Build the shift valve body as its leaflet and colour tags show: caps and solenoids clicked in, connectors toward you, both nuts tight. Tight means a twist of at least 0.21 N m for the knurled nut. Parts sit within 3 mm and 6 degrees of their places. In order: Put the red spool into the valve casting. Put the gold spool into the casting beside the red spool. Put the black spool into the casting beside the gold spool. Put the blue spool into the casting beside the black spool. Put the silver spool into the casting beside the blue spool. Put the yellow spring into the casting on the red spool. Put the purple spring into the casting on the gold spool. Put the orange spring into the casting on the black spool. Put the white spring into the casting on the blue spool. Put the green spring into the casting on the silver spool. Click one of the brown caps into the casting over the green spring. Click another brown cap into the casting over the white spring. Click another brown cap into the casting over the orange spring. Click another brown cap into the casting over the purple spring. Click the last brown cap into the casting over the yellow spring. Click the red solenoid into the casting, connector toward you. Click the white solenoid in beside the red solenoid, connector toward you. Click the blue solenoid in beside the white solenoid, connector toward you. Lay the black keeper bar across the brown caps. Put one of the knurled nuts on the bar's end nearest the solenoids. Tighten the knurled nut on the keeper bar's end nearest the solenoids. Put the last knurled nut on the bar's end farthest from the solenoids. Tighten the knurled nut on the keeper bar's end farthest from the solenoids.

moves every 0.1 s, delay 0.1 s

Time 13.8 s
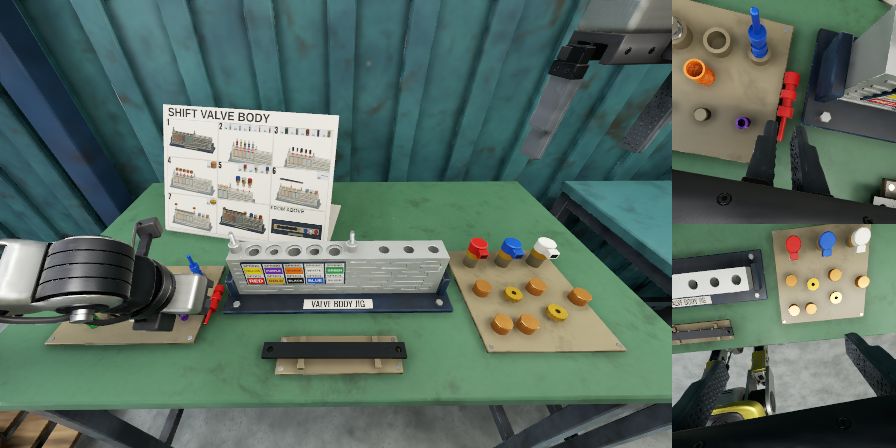C540 R565529320500600500599500515110e613492269 L441598315499591542600500501014e380524263 E492540

hold
hold
hold
L500504500
L501508500500499499500
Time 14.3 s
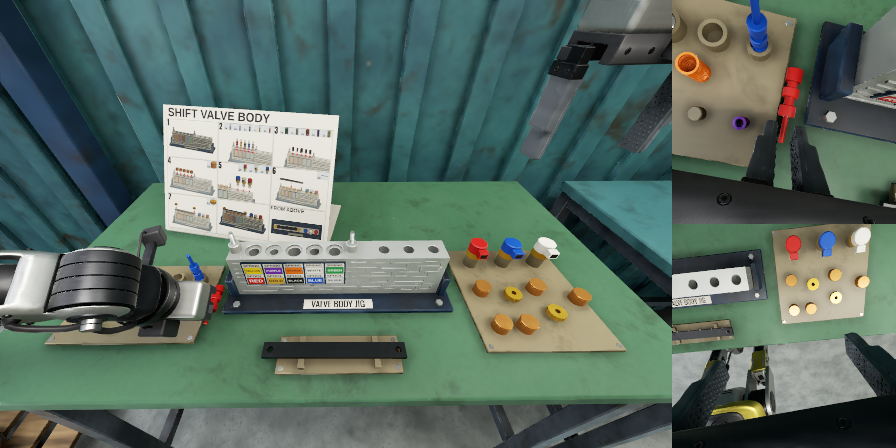C540 R565529320500600500599500515110e613492269 L441601316499591542600500501014e380526264 E492540

L501509500
L500508501e503501504
L500506501
L501504500
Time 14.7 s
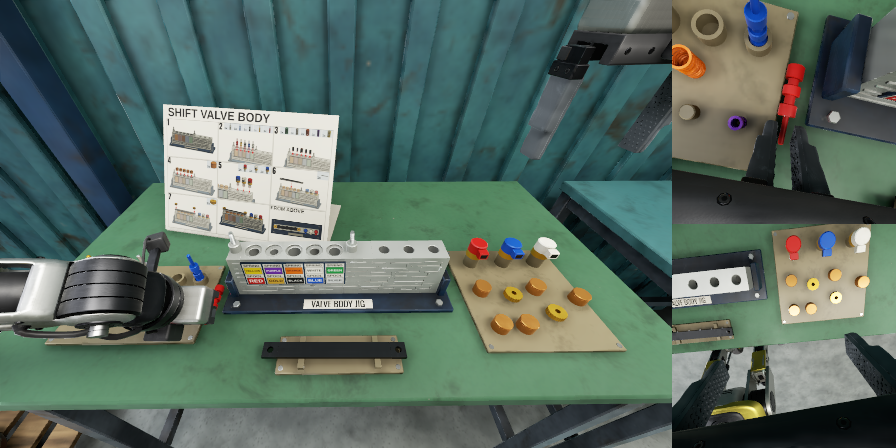C540 R565529320500600500599500515110e613492269 L441605316499591542600500502014e381527265 E492540

L503503499
L505501500
L506500500
L506500500
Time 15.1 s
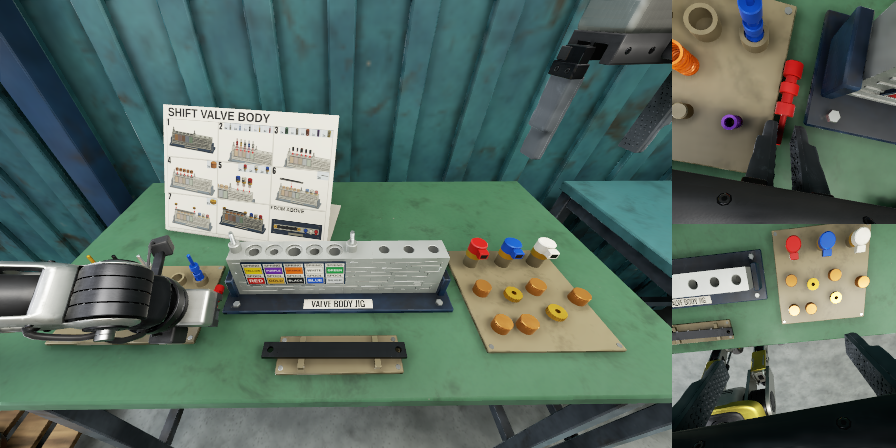C540 R565529320500600500599500514110e613492269 L443605316500591542600500502014e382527267 E492540

L504502500
L501503500
L499504500
L499504500
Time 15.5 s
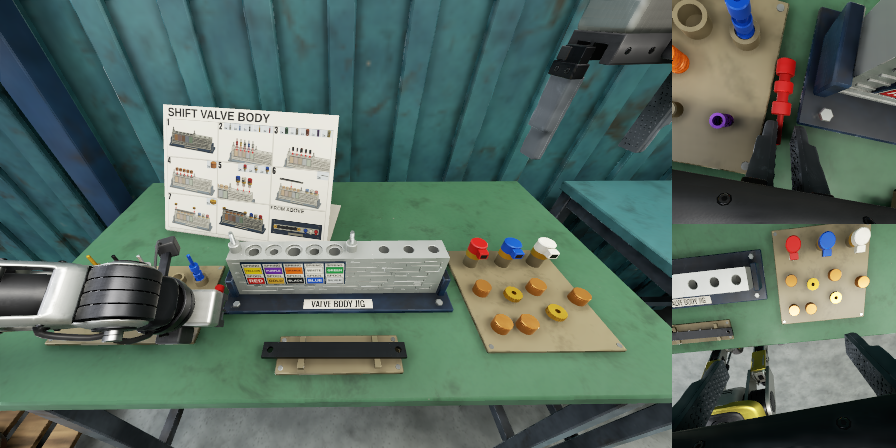C540 R565529320500600500599500515110e613492269 L444606316500591542600500502014e383528268 E492540

L500502500
hold
L500500500500500500486
L500500500
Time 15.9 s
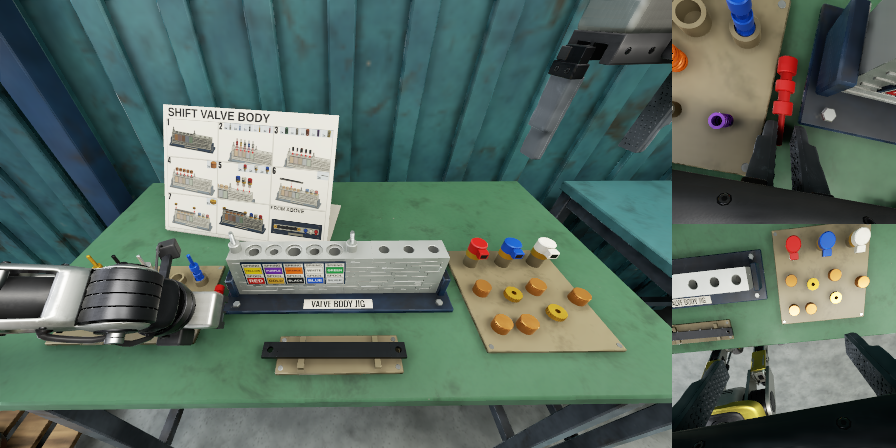C540 R565529320500600500599500515110e613492269 L444607316500591542600500502014e383528268 E492540

hold
hold
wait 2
L500495500
L500490500
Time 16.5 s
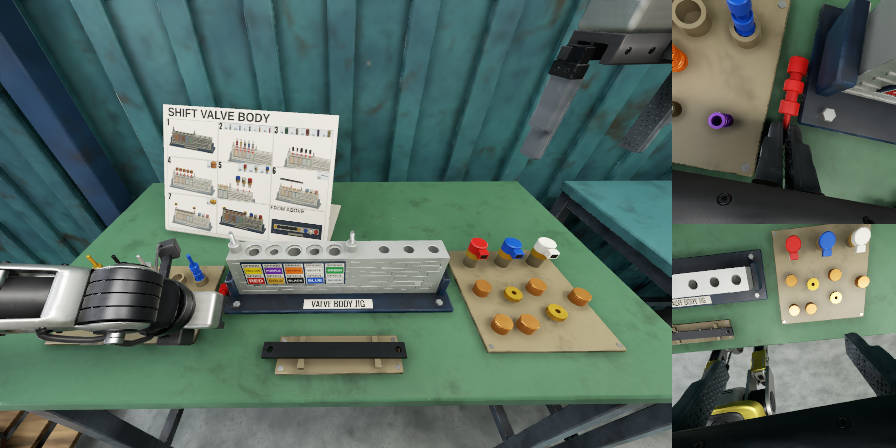C540 R565529320500600500599500515110e613492269 L444607316500591542600500502005e383528268 E492540

L500485499
L500484497499499499500
L501487496495494495500
L502491496489489489500
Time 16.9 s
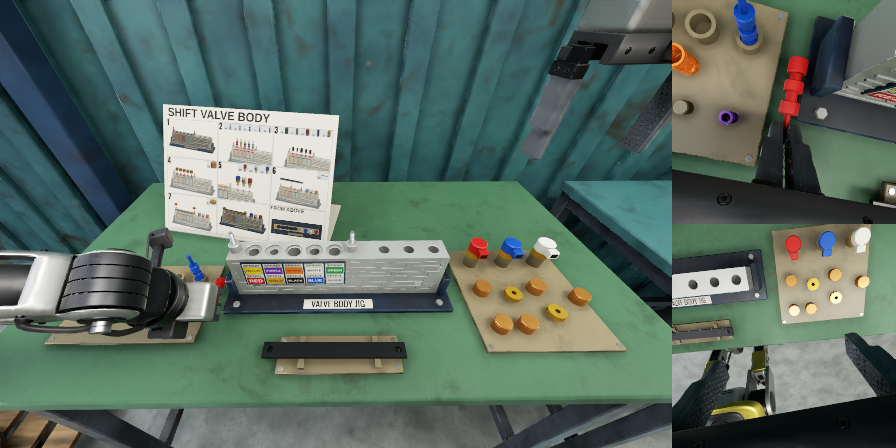C540 R565529320500600500599500515110e613492269 L444600315501592540600496506005e382525266 E492540

L502492496486486486500
L502492495485485485500
L504492494485485484500
L504491495484484483500
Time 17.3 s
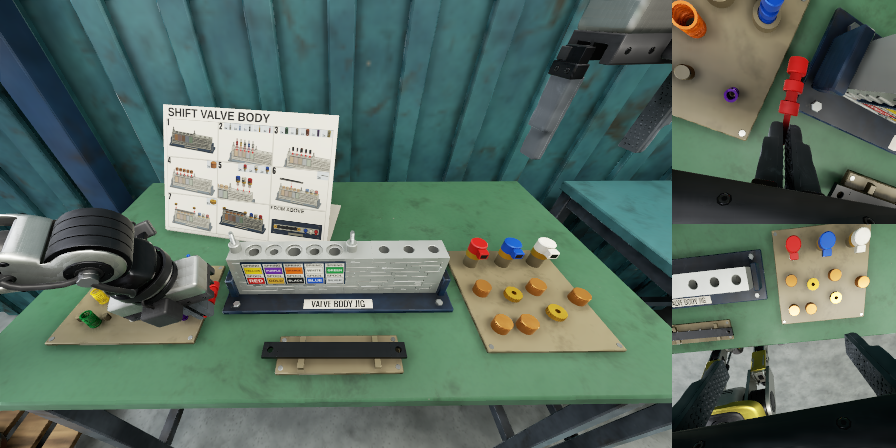C540 R565529320500600500599500515110e613492269 L445597313513596523594481527005e380524263 E492540

L504491495484484484500
L504491495484484484500
L505491494484484484500e495502491
L505491495485484484500e496502492
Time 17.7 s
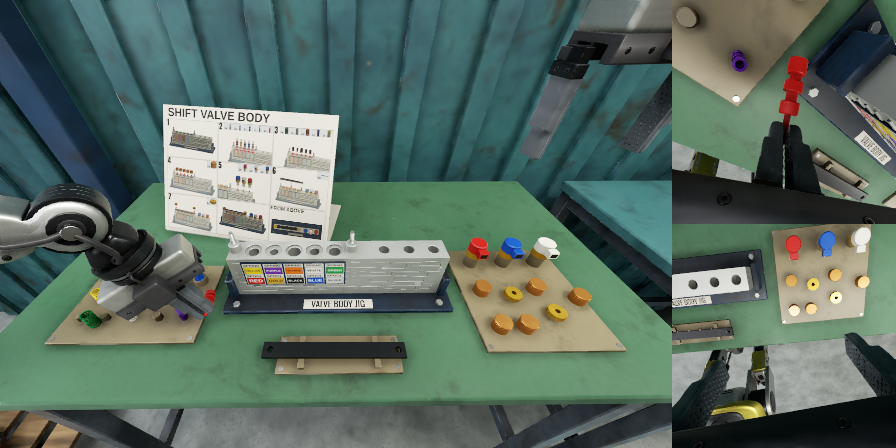C540 R565529320500600500599500515110e613492269 L447593311534594506578469554005e378525259 E492540

L505490495485484484500
L505490495484484484500
L506491495484485484500
L506490495485485484500
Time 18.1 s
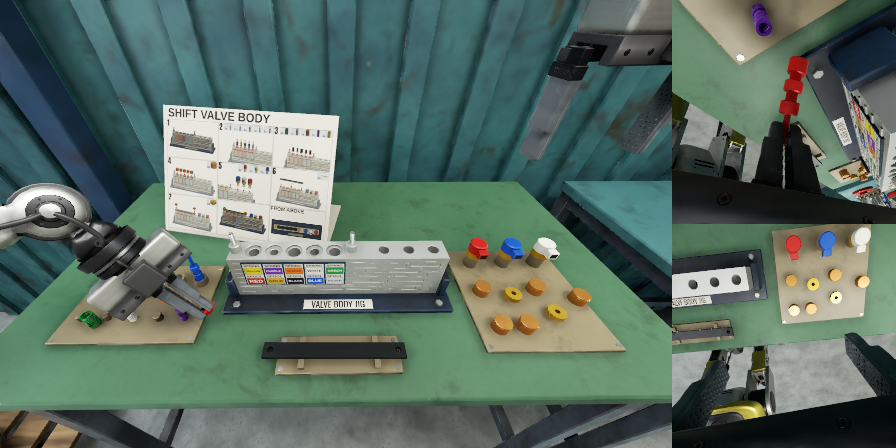C540 R565529320500600500599500515110e613492269 L450589308558581495551469580005e376528254 E492540

L506491494485484484500
L506492493484484484500
L506496494484484483500
L506499494485484483500
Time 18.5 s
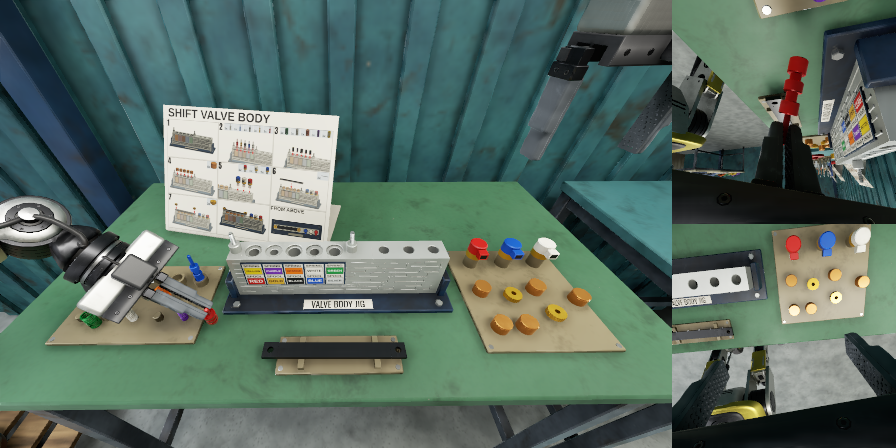C540 R565529320500600500599500515110e613492269 L452585306575566494527478594005e374531250 E492540

L506501495485484484500
L505503496485485485500
L503506496489489489500
L503508496494494494500
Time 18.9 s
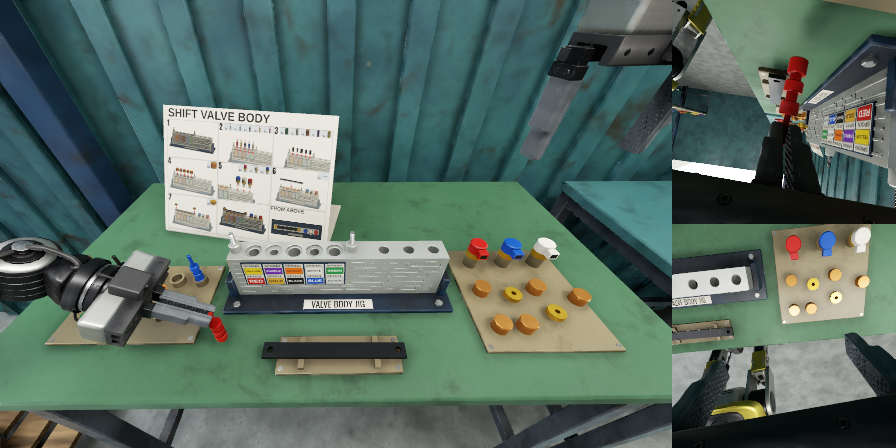C540 R565529320500600500599500515110e613492269 L454586304589546501501497600005e373536245 E492540

hold
L501502499
L500500500500500500500
hold
L500501500
L500504500500500499500
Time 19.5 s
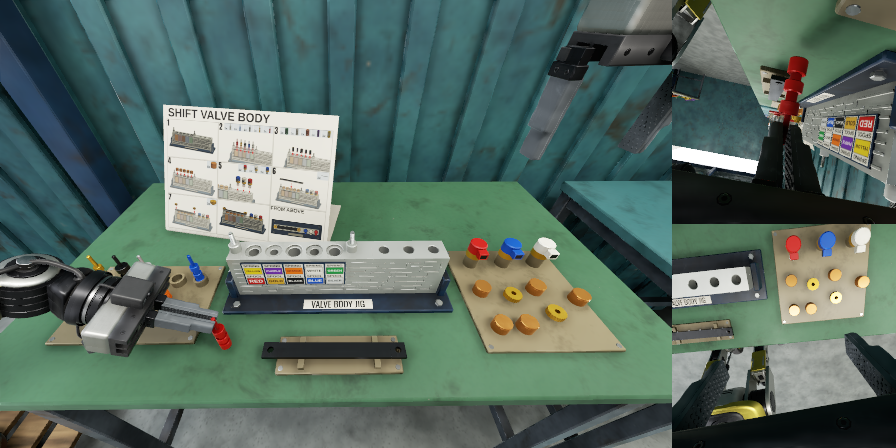C540 R565529320500600500599500515110e613492269 L455588303590543502498500600005e372537244 E492540

L500506500500500497500
L500507500
L500507500500500499500
L500506500
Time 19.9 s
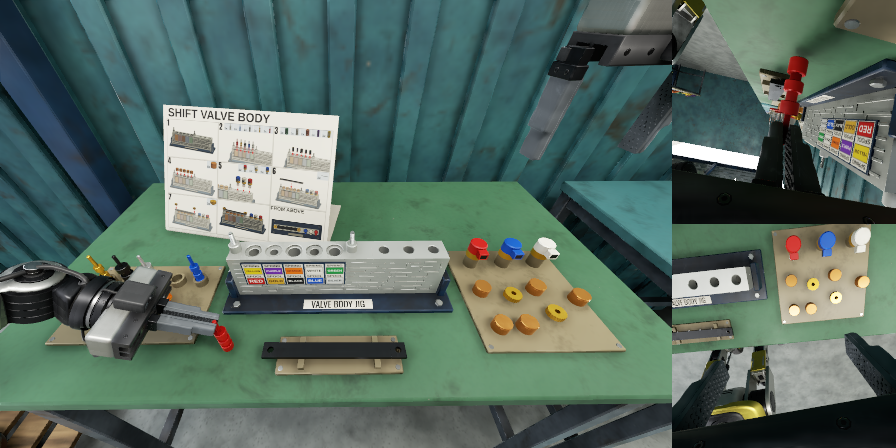C540 R565529320500600500599500515110e613492269 L455590303591540502498500600005e373538244 E492540

L500504500
hold
hold
L500502500500500500525
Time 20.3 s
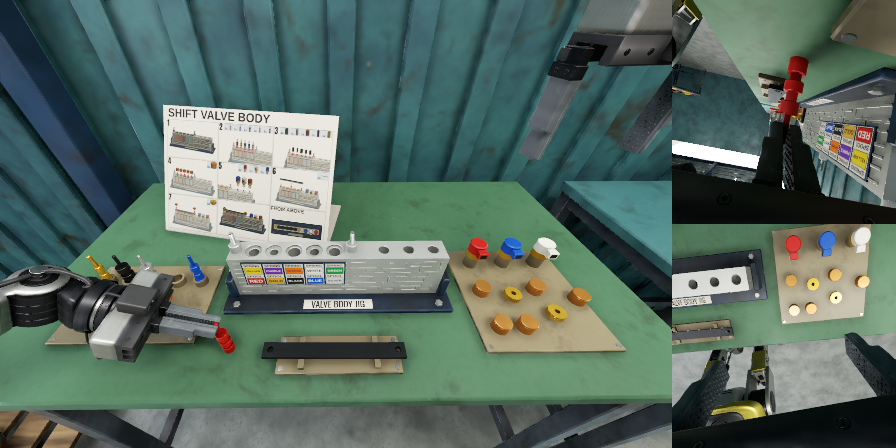C540 R565529320500600500599500515110e613492269 L455592303592540502498500600005e373539245 E492540

hold
hold
hold
L501499499500500506500
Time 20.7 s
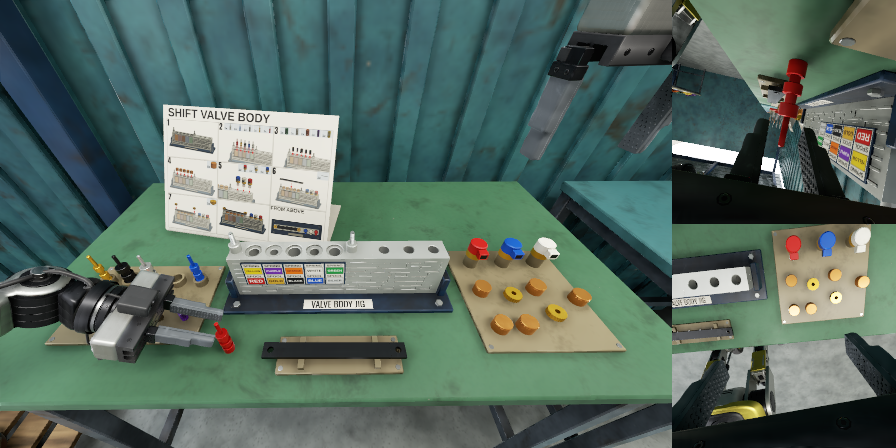C540 R565529320500600500599500515110e613492269 L455592303592540502498500600030e373539245 E492540

L502497499499500516500e500483505
L502496500500500523500
L501495501500500526500
L501495500499500526500
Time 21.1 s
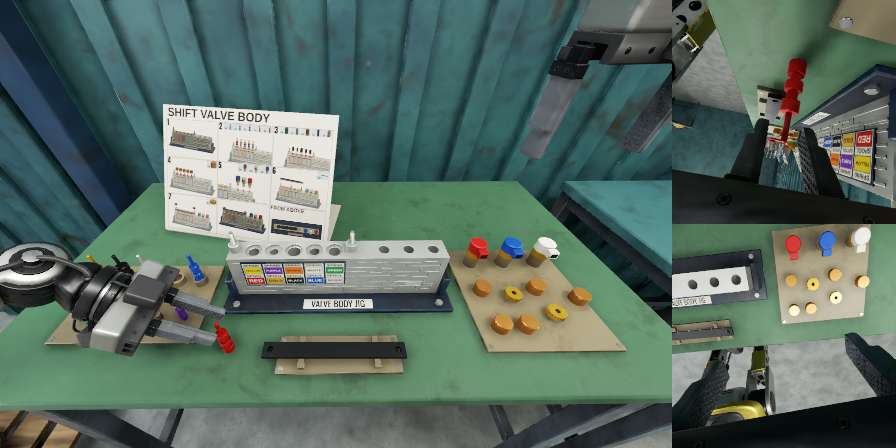C540 R565529320500600500599500514110e613492269 L456591303579561502498500600030e373533246 E492540

L500495500499500526500
L499495500500500526500
L499494501500500526500
L499493501499500527500e520467531
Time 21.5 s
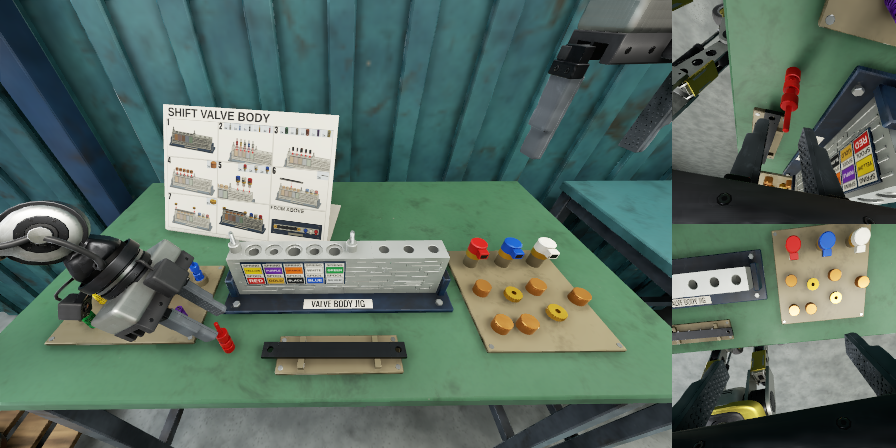C540 R565529320500600500599500515110e613492269 L455589303550587501498500600030e376523254 E492540

L499492501500500527500e527465533
L498492500500500526500e530467531
L498492500500499525500e533470529
L499493500500499519500e528478522
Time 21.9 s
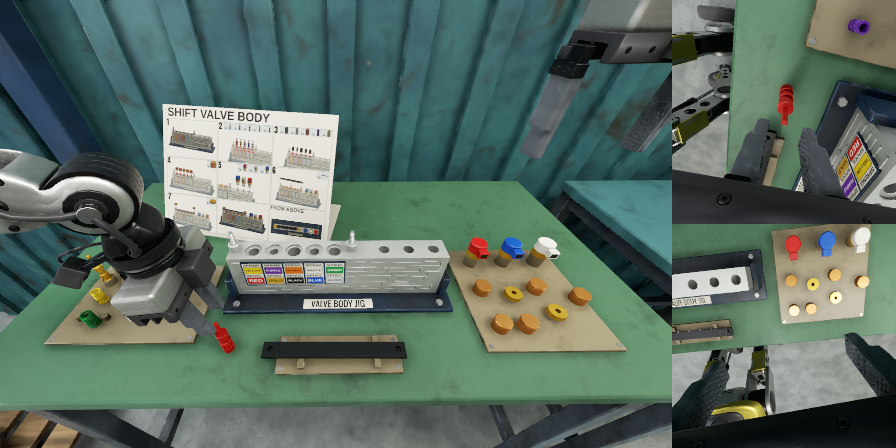C540 R565528320500600500599500515110e612492269 L455585303513599500498500600030e386509268 E492540

L500496500e514490510
L500499500
hold
hold
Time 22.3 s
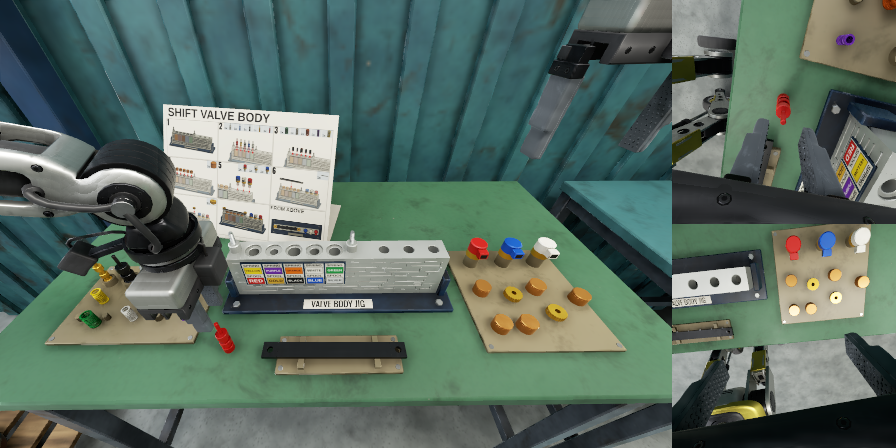C540 R565529320500600500599500515110e613492269 L455584303500600500498500600030e394503273 E492540

hold
L501508499499501501500
L501515499
L501517500
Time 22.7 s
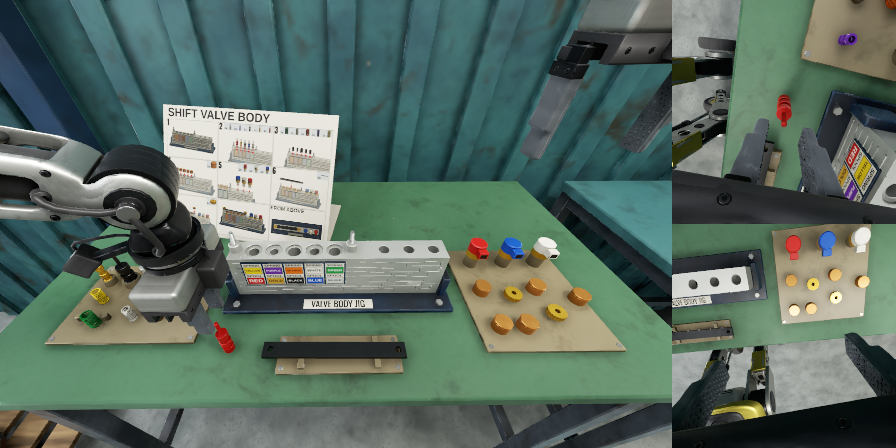C540 R565529320500600500599500515110e613492269 L455587303500600499498501600030e395505275 E492540

L500514500
L500509499
L500503500
hold
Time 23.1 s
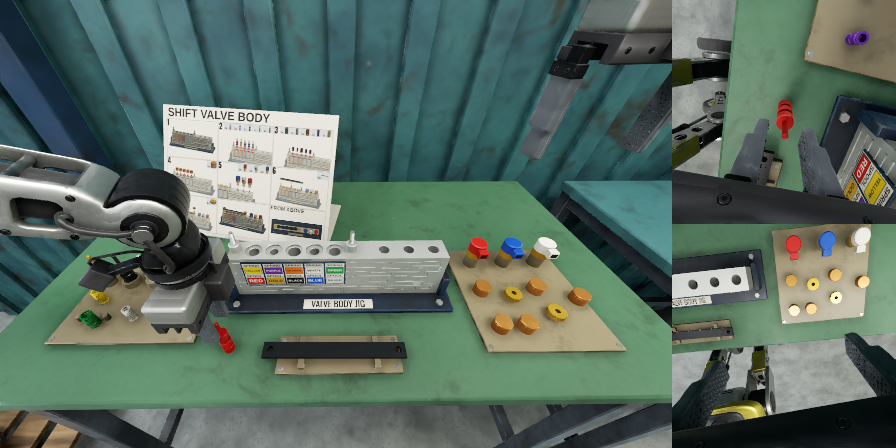C540 R565529320500600500599500515110e613492269 L455591303500600499498501600030e395507276 E492540

L500500500500500500470
hold
hold
hold
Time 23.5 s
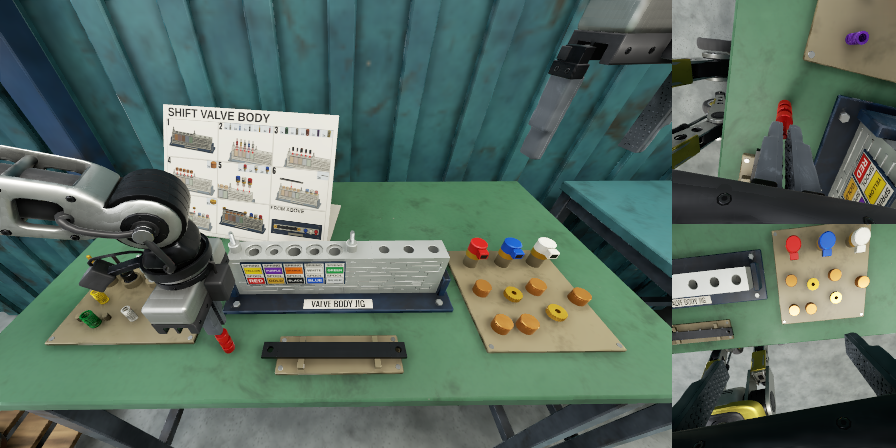C540 R565529320500600500599500515110e613492269 L455591303500600499498501600005e395507276 E492540

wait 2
L500492500
L500484501
L500478503
L501474506
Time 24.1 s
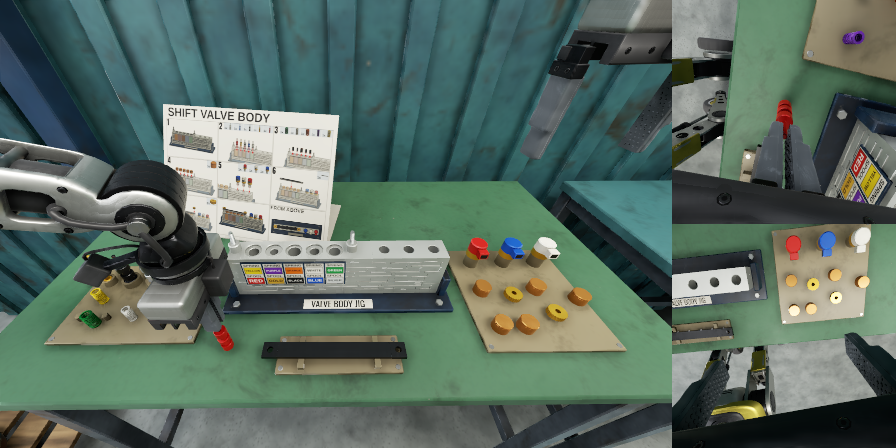C540 R565529320500600500599500515110e613492269 L455588303500600499499501600005e395505275 E492540

L503472513e504487497
L506471520e508487501
L508468528e512488505
L508466532e516489508
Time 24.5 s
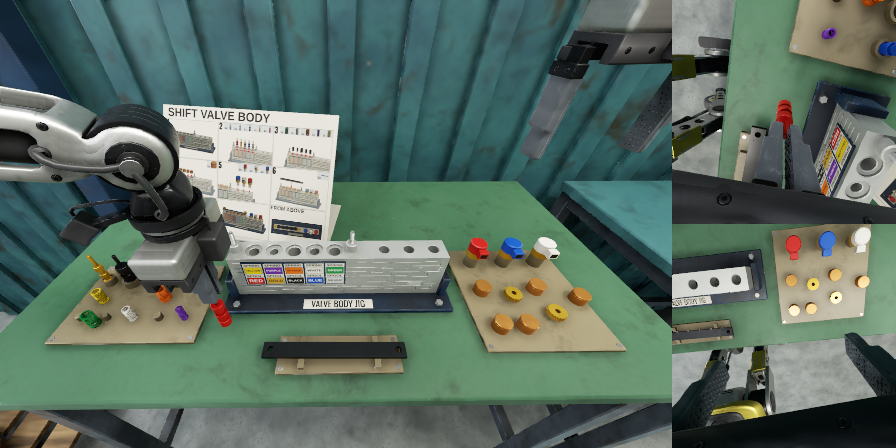C540 R565529320500600500599500515110e613492269 L456576308500600499498501600005e396500274 E492540

L509468534501500500500
L509474534
L509483533
L508491531
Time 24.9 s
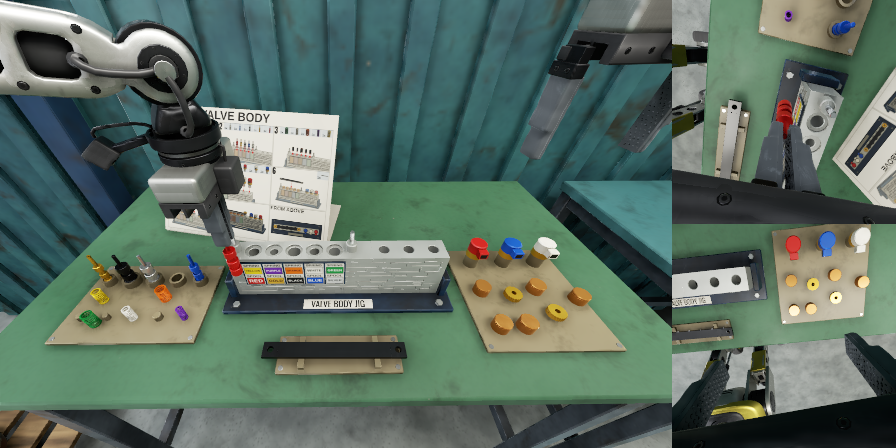C540 R565529320500600500599500515110e613492269 L460562323500600500498500600005e404497279 E492540

L506498524
L504502516
L502502508
hold
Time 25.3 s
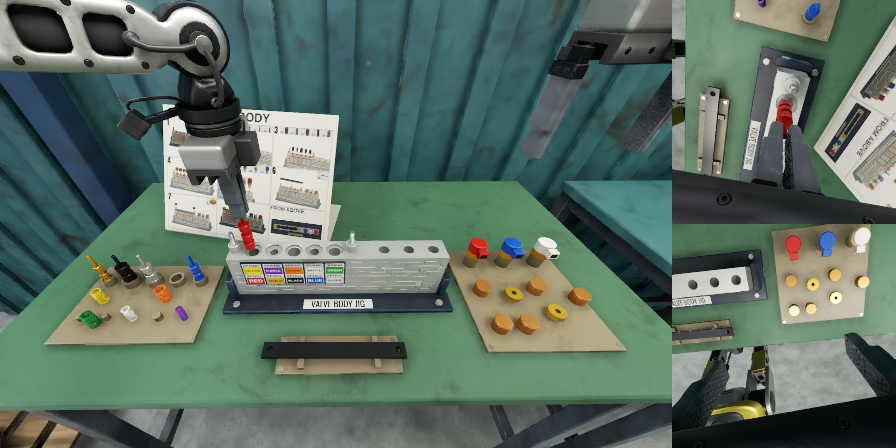C540 R565529320500600500599500515110e613492269 L462561333500600500498500600005e410498284 E492540

hold
hold
L500506499
L500511499499500500500
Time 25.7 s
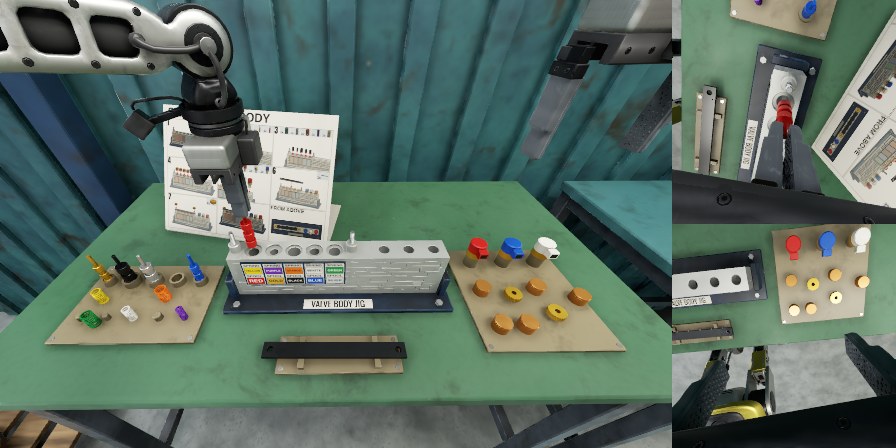C540 R565529320500600500599500515110e613492269 L463562334500600500498500600005e411499284 E492540

L500511499
L500508500
L500509500
L500512500
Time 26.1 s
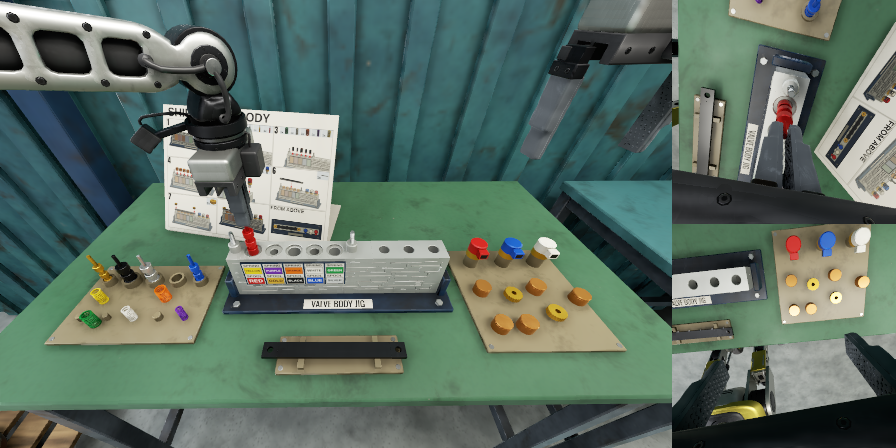C540 R565529320500600500599500515110e613492269 L463566334500600499498501600005e410501285 E492540

L500518500e500504502
L500523500
L500525500
L500525500
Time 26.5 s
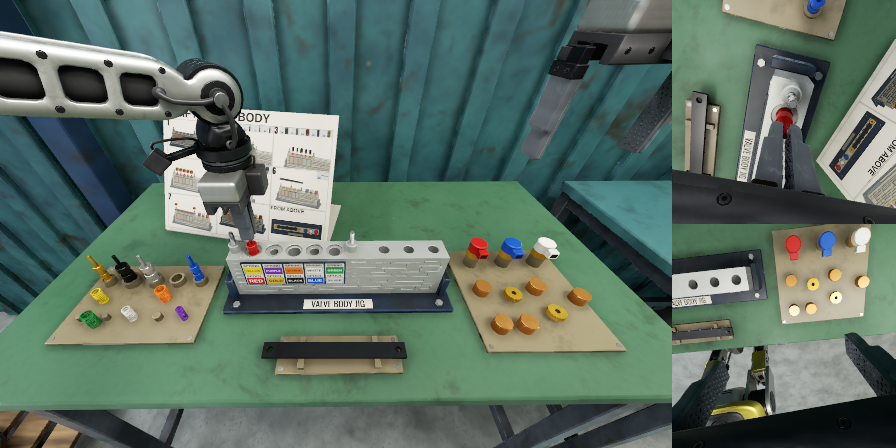C540 R565529320500600500599500515110e613492269 L463574334500600499498501600005e411503286 E492540

L500519500
L500513500
L500506500
hold
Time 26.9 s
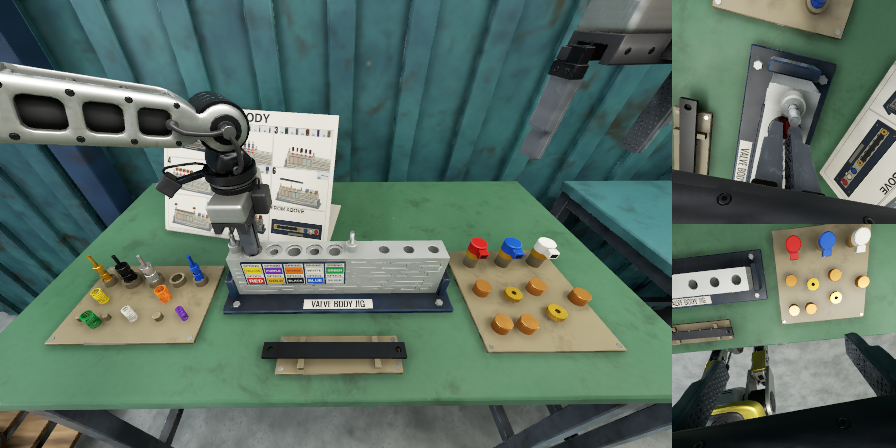C540 R565529320500600500599500515110e613492269 L463581334500600499498501600005e411507288 E492540

hold
L500502500500500500515
L500501500500500500513
hold
hold
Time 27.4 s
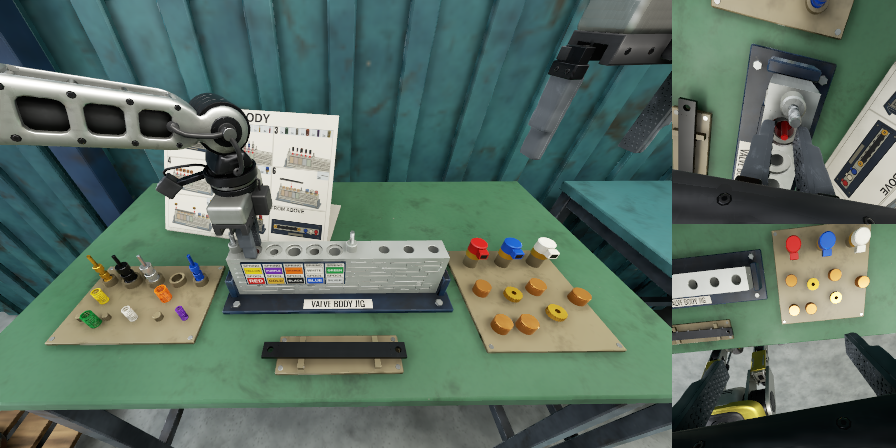C540 R565529320500600500599500515110e613492269 L463581334500600499498501600018e411507288 E492540

L500497500
L500490500
L499481500500500500512
L497476500
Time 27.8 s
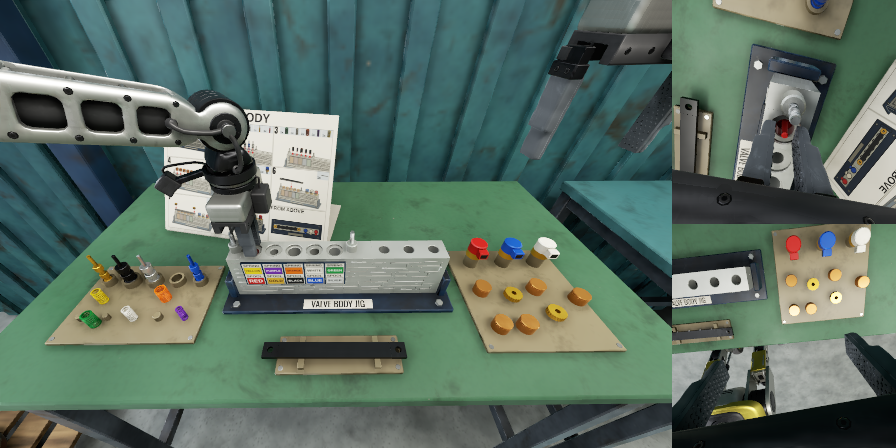C540 R565529320500600500599500515110e613492269 L463579333500600499498501600020e410505287 E492540

L493477500
L488482500
L483488501
L478495501e487498490
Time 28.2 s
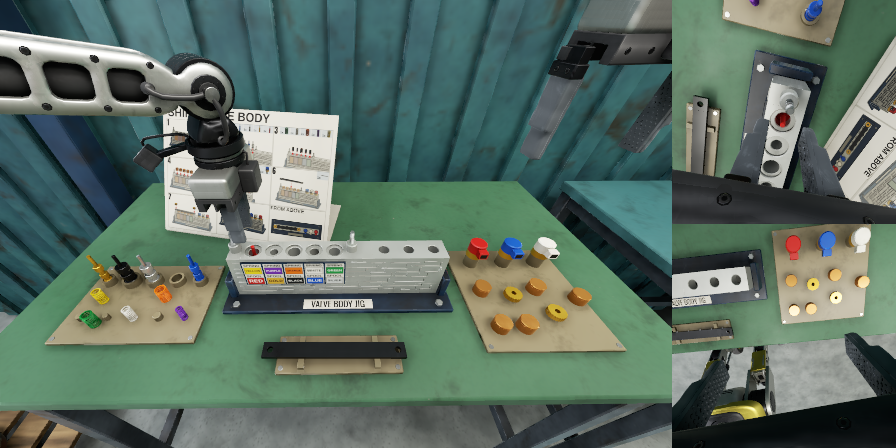C540 R565529320500600500599500515110e613492269 L460570334500600500498500600030e408503285 E492540

L469501501e483500488
L459505500
L452508500
L449510501
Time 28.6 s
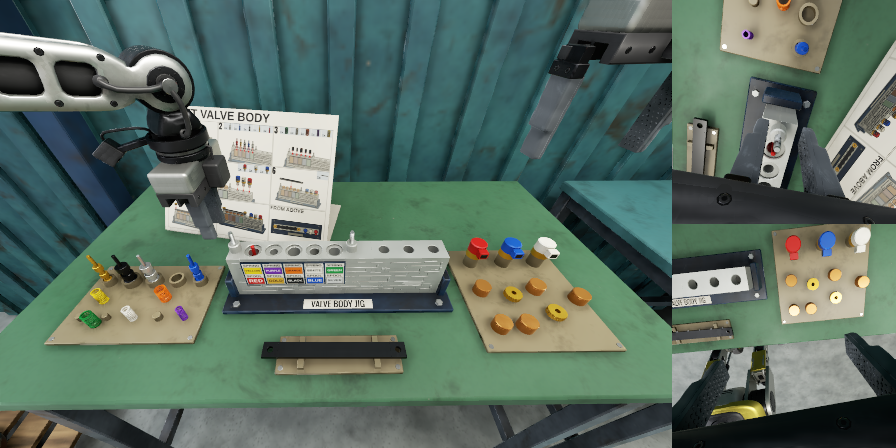C540 R565529320500600500599500515110e612492269 L447570334500600500498500600030e400503280 E492540

L448511501
L447510501
L447510501e482509483
L447511501e484508483
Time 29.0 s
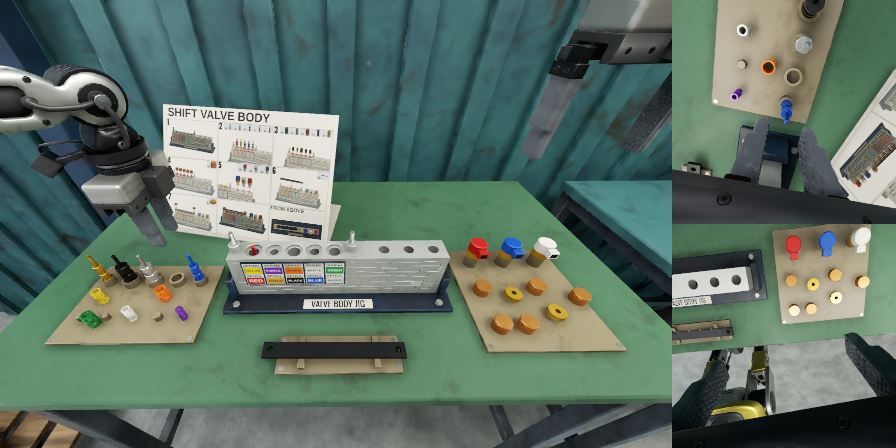C540 R565529320500600500599500515110e613492269 L421575334500600499498501600030e388509270 E492540

L448511502e486510485
L448511501500499500500e488510487
L451510501
L456508501
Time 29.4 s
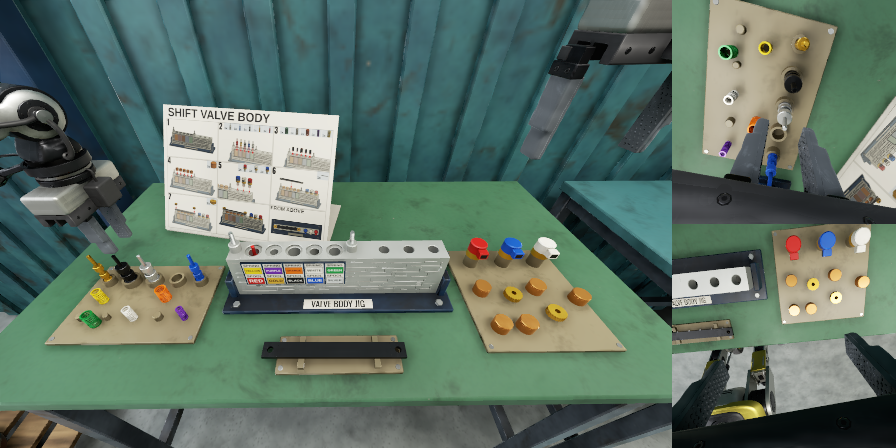C540 R565529320500600500599500515110e613492269 L401579334500600499498501600030e384513265 E492540

L465507501
L476505501
L486503500
L494501500
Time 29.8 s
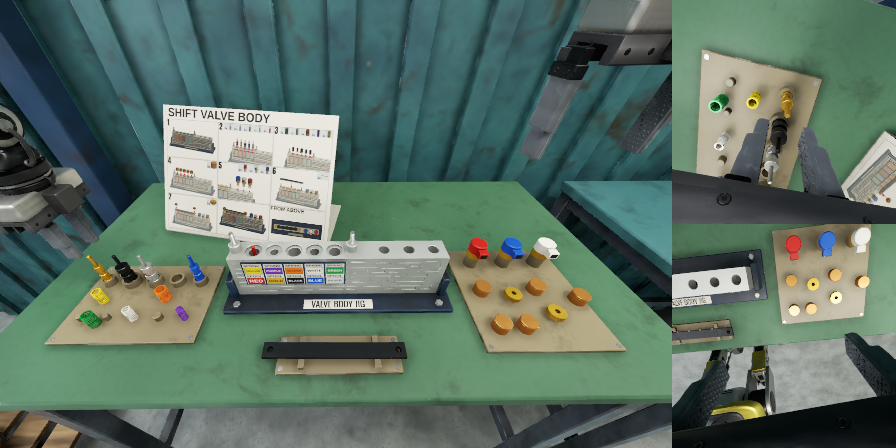C540 R565529320500600500599500515110e613492269 L385582334500600499498501600030e382516263 E492540

hold
hold
L501507501501500500500
L502514502
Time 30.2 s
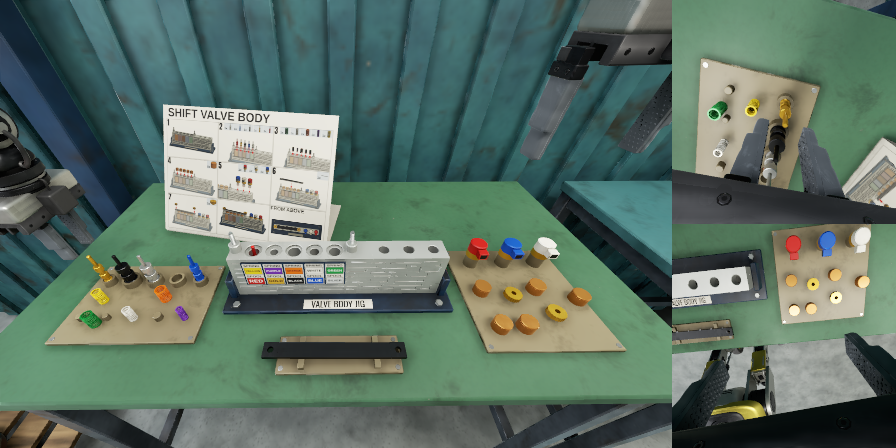C540 R565529320500600500599500515110e613492269 L384583334500600499498501600030e382516263 E492540

L501516501
L501513501
L500507500
hold
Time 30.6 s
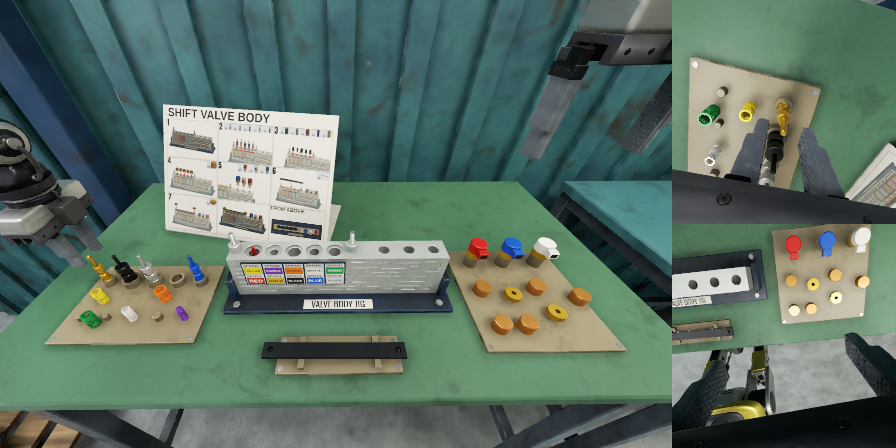C540 R565529320500600500599500515110e613492269 L385588335500600500498500600030e382519264 E492540

hold
L500500500500501500470
hold
hold
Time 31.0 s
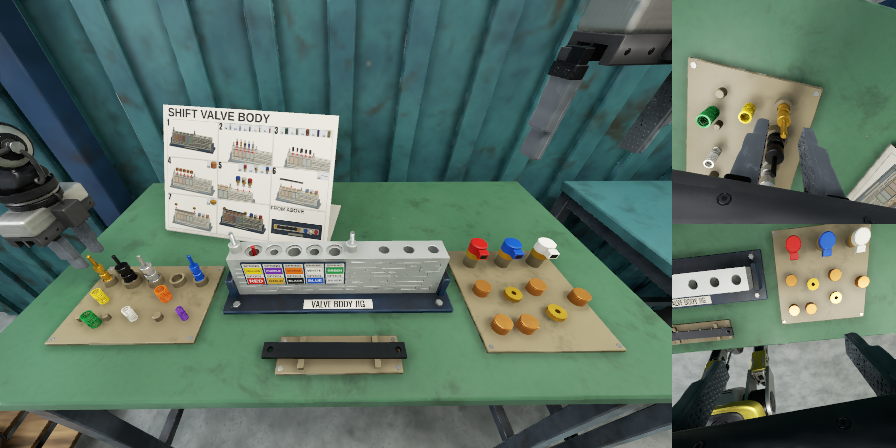C540 R565529320500600500599500515110e613492269 L385589335500600500498500600022e382519264 E492540

hold
hold
hold
L500493500
L500485500
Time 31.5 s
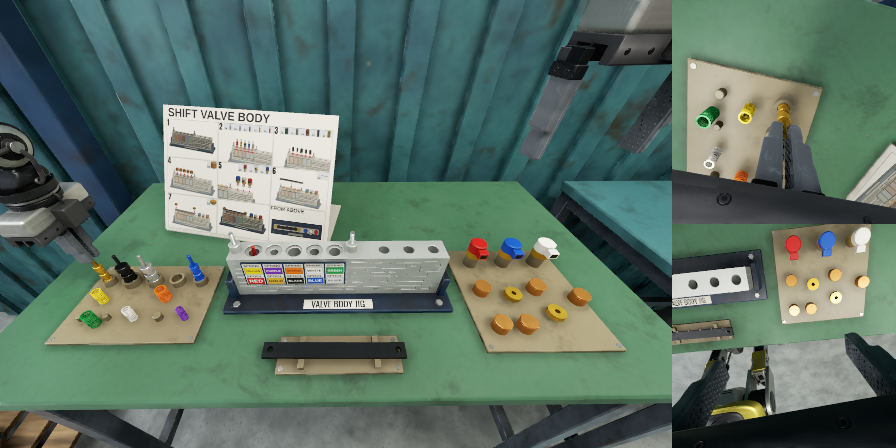C540 R565529320500600500599500515110e613492269 L385588335500600500499500600005e382518264 E492540

L501478500
L503474500
L509469500e503485498
L516467500
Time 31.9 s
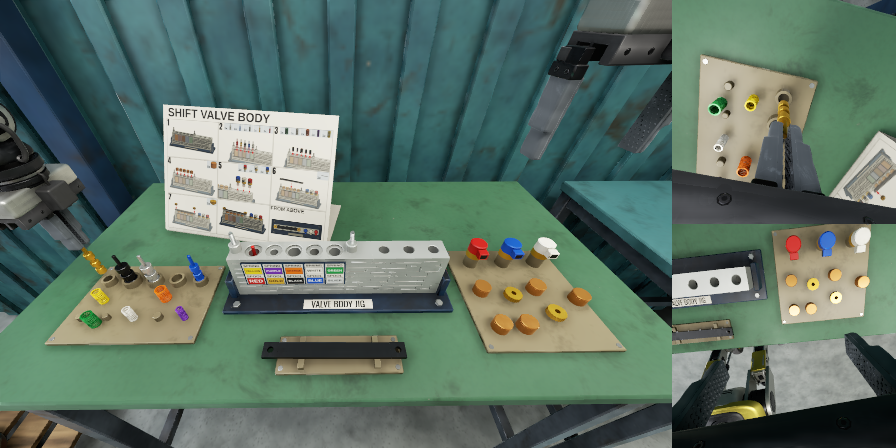C540 R565529320500600500599500515110e613492269 L386579335500600500498500600005e382516263 E492540

L524467500
L532470499
L539476499
L544482499
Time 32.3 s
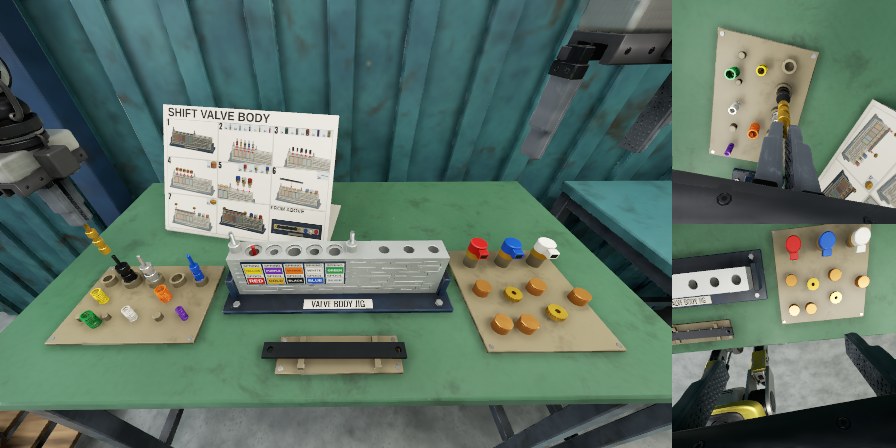C540 R565529320500600500599500515110e613492269 L400564335500600500499500600005e384508264 E492540

L547486500e513486510
L549487499500499500500
L550486499
L550486499500500500500
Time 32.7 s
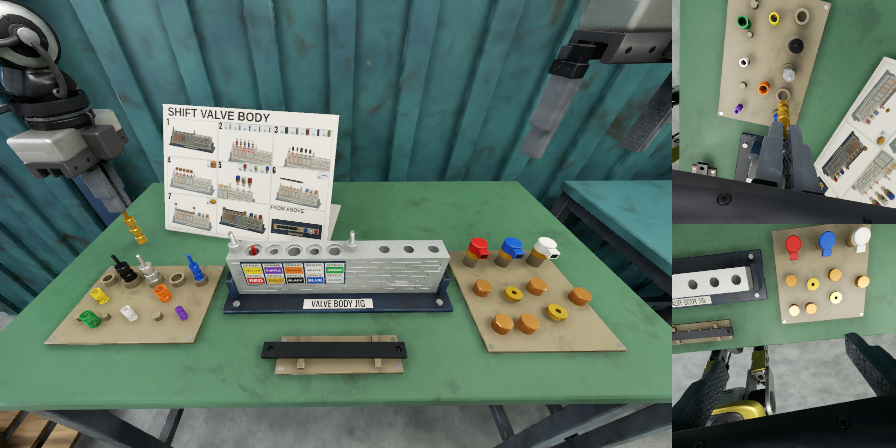C540 R565528320500600500599500514110e613492269 L418559334500600500498500600005e389503267 E492540

L550486499
L551487499e524486516
L550487499e526486516
L549488499e527488515
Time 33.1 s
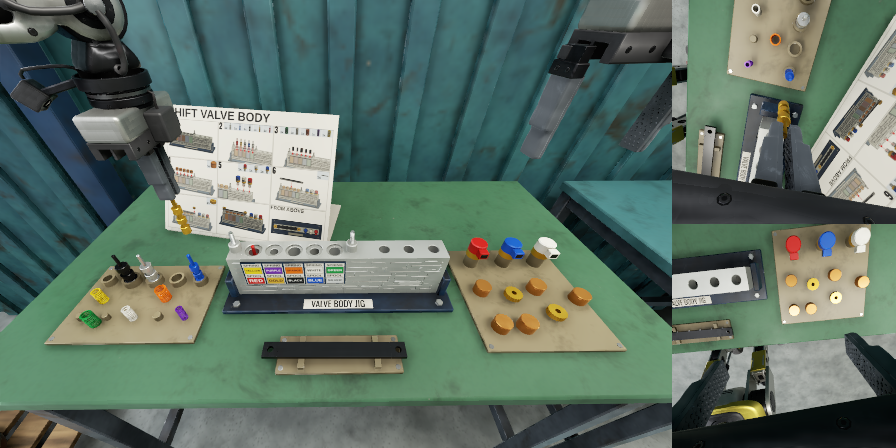C540 R565528320500600500599500515110e613492269 L440553334499600500498500600005e398498274 E492540

L544493500e526491514
L539499500
L533506500
L529513499
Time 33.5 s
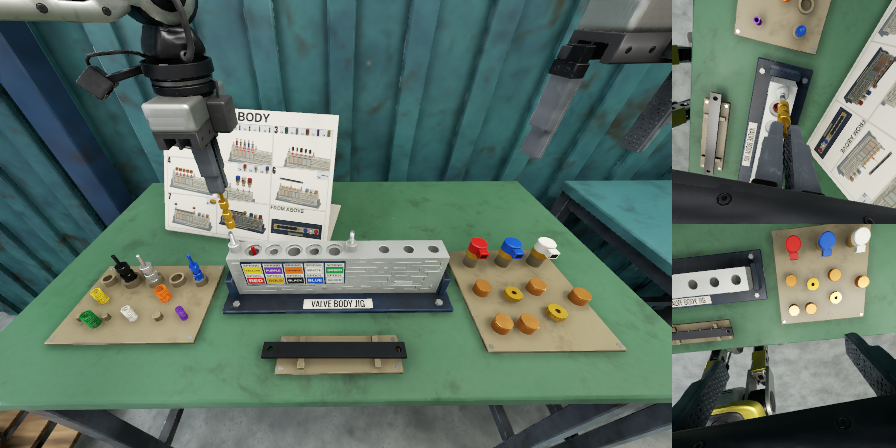C540 R565528320500600500599500515110e613492269 L460551334499600500498500600005e411494282 E492540

L526519499
L525522500
L519519500
L513514500
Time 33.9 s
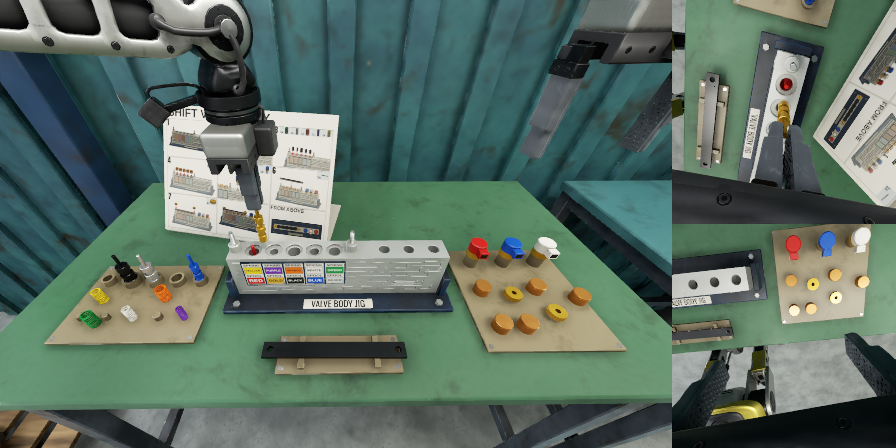C540 R565528320500600500599500515110e613492269 L470559334499600500498500600005e416496285 E492540

L507507500
hold
hold
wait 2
L499504499
